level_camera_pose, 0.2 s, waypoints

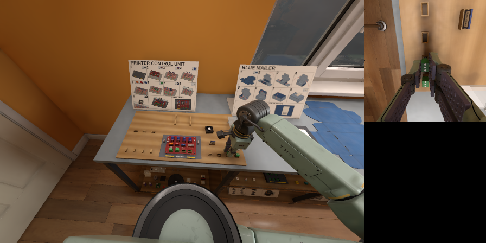R 218 512 275, 0 100 0, 7 0 100, 12. Base. Head 4 48. Camera 568, 0 74 67, 100 0 0
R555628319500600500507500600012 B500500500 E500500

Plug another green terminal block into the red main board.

R535622320500600500506500600000
